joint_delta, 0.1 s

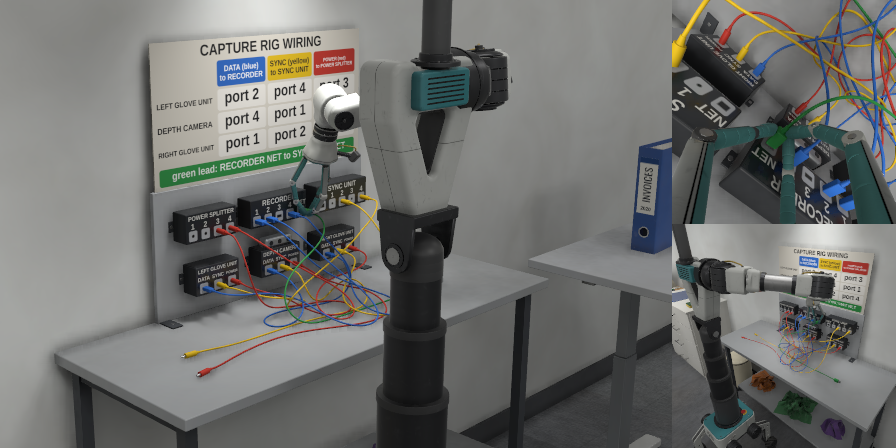R joints 84 60 -103 117 64 -68 -41, 586 -286 212, 29 -1 -96, -22 97 -7, 8, tips 0 -15 199, 7 5 197, -2 8 198. Torso joints 487. Base. Camera -1193 1428 843, 68 -69 -26, -71 -70 1

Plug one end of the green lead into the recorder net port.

R502487504479502506490509t500523492i478486490m520482488 B500500500
